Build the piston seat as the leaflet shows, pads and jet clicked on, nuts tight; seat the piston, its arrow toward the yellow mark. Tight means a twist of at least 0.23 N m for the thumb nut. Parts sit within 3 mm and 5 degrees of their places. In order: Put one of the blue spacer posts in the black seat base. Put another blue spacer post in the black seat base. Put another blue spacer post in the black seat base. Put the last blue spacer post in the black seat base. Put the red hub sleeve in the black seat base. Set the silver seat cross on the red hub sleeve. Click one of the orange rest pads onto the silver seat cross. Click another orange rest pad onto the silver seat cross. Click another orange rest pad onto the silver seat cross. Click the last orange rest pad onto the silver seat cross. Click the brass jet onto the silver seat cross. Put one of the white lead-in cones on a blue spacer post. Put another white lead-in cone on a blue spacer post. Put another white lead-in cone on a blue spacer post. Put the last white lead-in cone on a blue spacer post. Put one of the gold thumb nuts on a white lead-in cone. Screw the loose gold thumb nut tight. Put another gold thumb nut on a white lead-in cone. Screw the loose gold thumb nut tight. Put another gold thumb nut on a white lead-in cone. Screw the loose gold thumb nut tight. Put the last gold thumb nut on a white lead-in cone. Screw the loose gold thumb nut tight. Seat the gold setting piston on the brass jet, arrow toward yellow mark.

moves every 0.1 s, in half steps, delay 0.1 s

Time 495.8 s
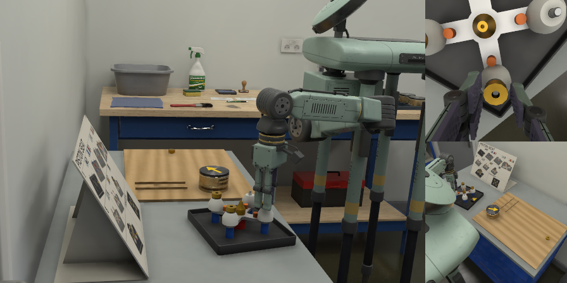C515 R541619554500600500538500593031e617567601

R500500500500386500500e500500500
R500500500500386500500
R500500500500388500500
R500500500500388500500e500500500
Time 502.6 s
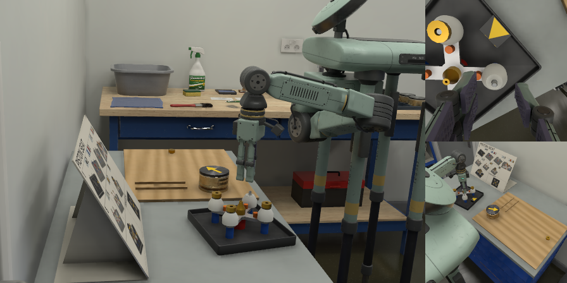C515 R528609584500600499532501595041e614567600

R454504610502470499500e471472501
R454504610500470500500
R453504613501470502500e453498490
R454504610501470502500
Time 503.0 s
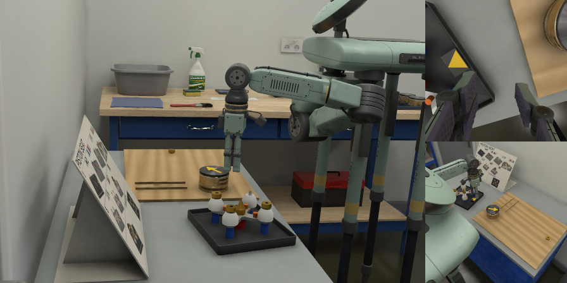C515 R518610606500600499511501599041e607563600

R454506610503470500500e433504487
R454504610503470500500e426500490
R456504609503470500500e422494495
R454504610501470502500e412498497
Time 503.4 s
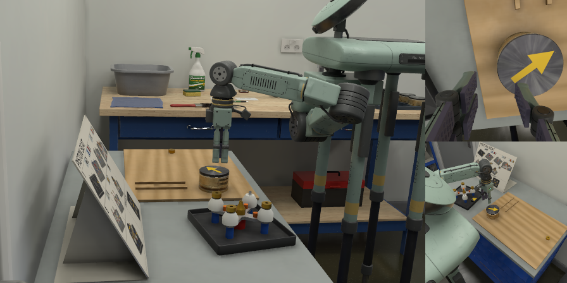C515 R509611629500600500490500599041e592562598

R454504607500470500500e408498503
R454504610501470502500e399506507
R454504610503470500500e389514511
R456504609503470500500e390512518
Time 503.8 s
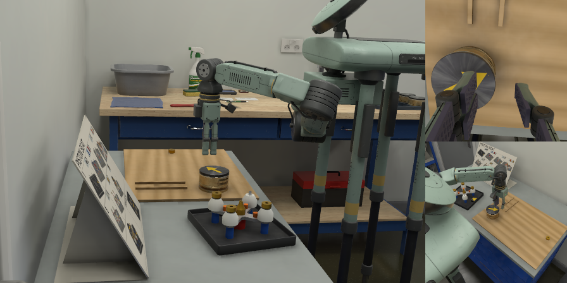C515 R500612648500600499472501596041e577562598

R454506607500470500500e395496532
R456504609500470500500e393498540
R457504611501470502500e394504548
R456504609501470502500e392516552
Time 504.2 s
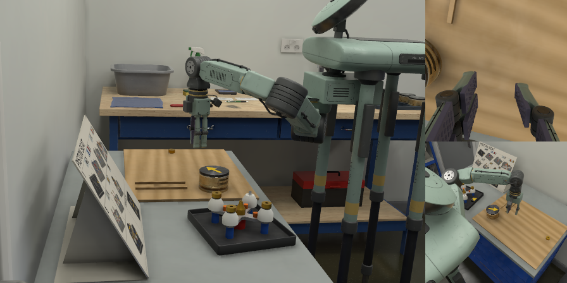C515 R491612671501600499452501588041e555562604

R454506607501470502500e402508559
R454504610501470502500e409496571
R454504610501470502500e410504577
R454504610501470502500e414510582
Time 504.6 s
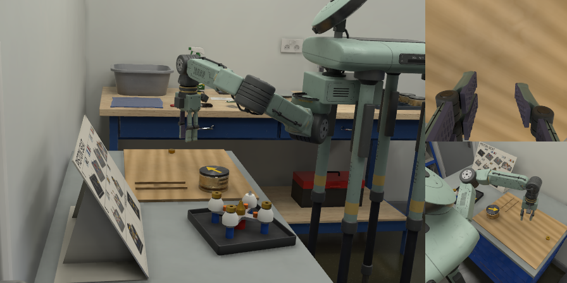C515 R480613696501600500432501574041e529563621

R456506606501470502500e426502586
R460504598501472502500e442490584
R463504589501472502500e453492579
R469510570501474502500e459512562
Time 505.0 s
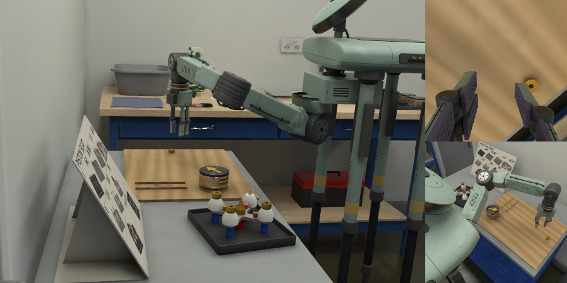C515 R472614716501600500419501559041e515563638

R476516552501478502500e463530544
R479538542
R482556540501496502500
R488562528
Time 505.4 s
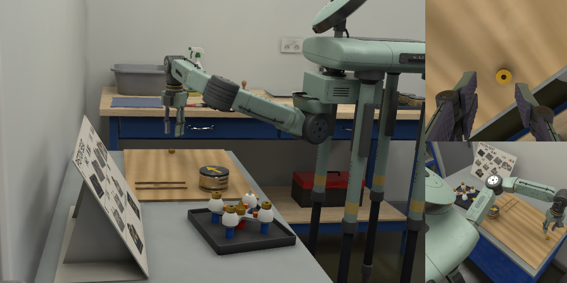C515 R467622726501600500414501550041e508570646

R497548512
R498526501
hold
hold
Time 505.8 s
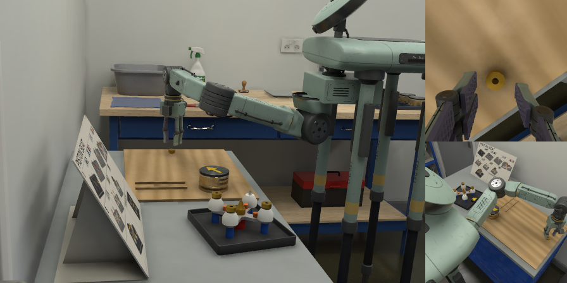C515 R466628728500600500413500550041e507573647

R500500500
R500504500
R500520500
R502534499
R503540500
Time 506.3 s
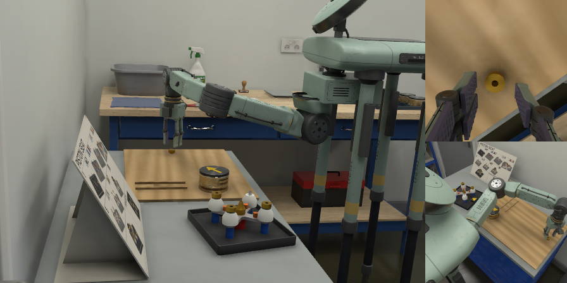C515 R466631728500600500414500550041e507574647

R503532500e499508498
R500520500
hold
R500502500
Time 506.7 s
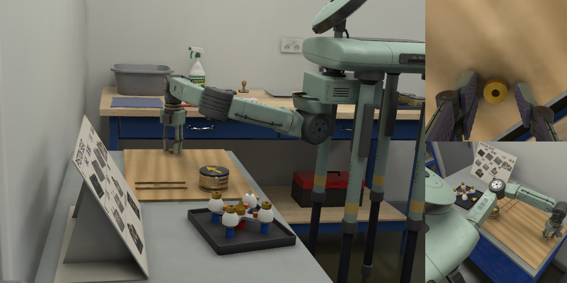C515 R467636728500600500414500550041e506576646

R500502500500500500473
hold
hold
hold
hold
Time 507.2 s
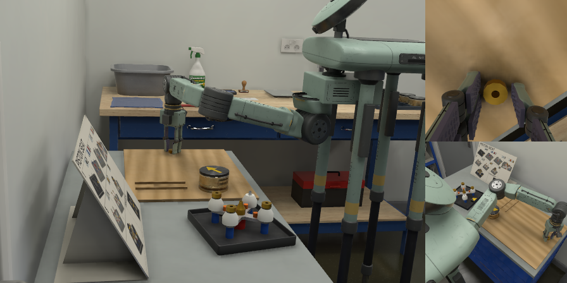C515 R467636728500600500414500550025e506576646

hold
hold
hold
R500480500
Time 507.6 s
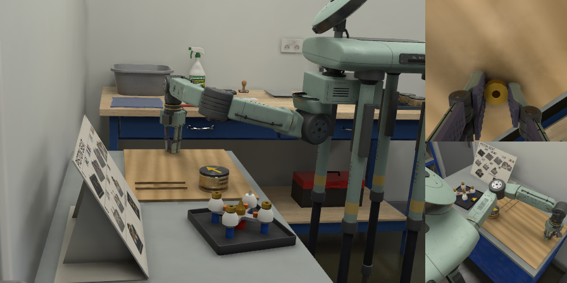C515 R467636728500600500414500550024e506576646

R500456500
R499424498
R502408496e512456506
R509410481e518454494
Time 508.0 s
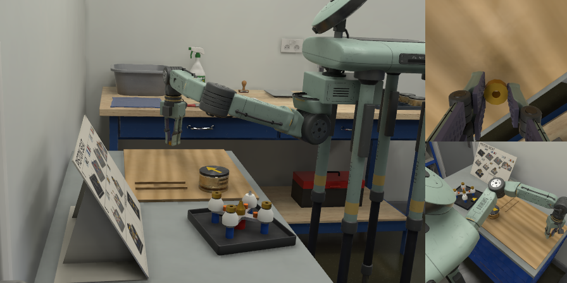C515 R467626727500600500414500550024e507573647

R515428467500498500500e524464478
R518454457500488500500e525474467
R520476453499476498500
R524490438499468498500
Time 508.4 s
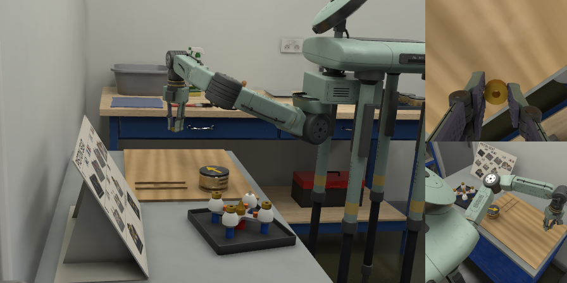C515 R470612719500600500410500543024e513565641

R533494419499466498500
R540494402500464500500e565488416
R544494397500464500500e575488416
R544494394499462498500e580490417
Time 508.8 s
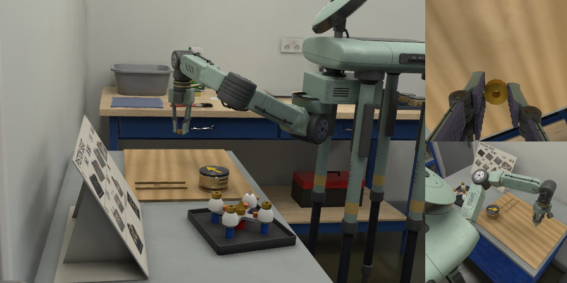C515 R477611704499600500403499522024e521563629

R544494394499462498500e582494426
R544494394499462498500e589498428
R544496394500462497500e593502435
R544494391500462497500e597502439
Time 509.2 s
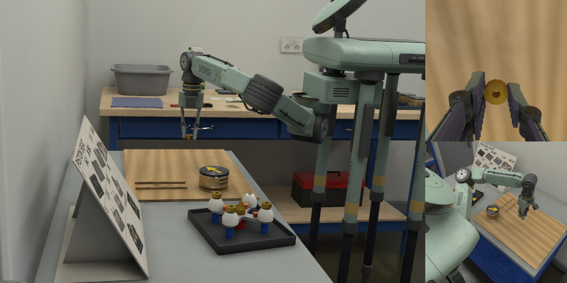C515 R487610680499600500400499492024e544562610

R544494394499462498500e598502448
R544494394499462498500e600504454
R546496393499462498500
R544494394499462498500
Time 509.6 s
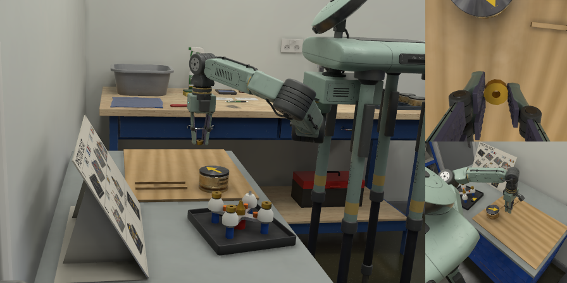C515 R496609661500600501405500469024e560563602

R543494392499462498500
R542494395500462500500
R543496392499462498500e596506489
R544496394499462498500
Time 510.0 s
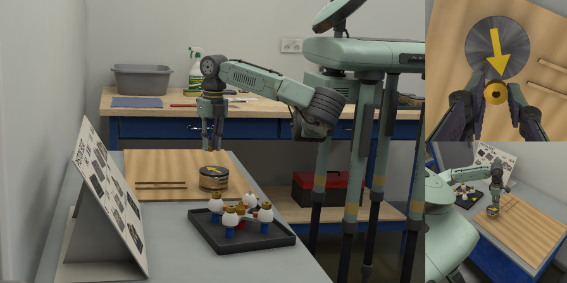C515 R506608636500600501419500442024e585566596

R542494395499462498500
R544494394498462501500
R544494394498462501500e573500509
R544494394499462498500e572474521
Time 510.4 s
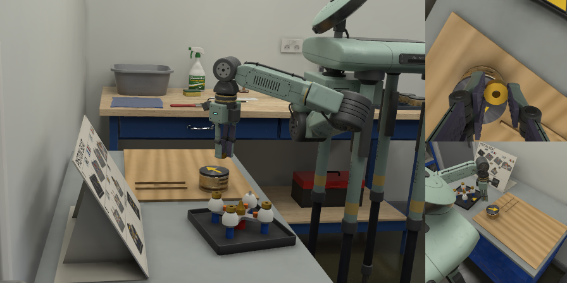C515 R514607617499600501434500424024e598568596

R546494393499462498500e563468526
R546494393499462498500e551484520
R544494397498462501500e541500512
R542496398497464500500e531502509
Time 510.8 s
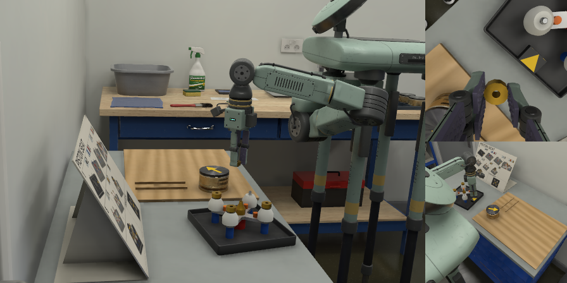C515 R525606593500600501461501408024e613565601

R538496406497466500500e522502506
R529496427499474498500e512502503
R519498451500482500500e507500503
R508500477
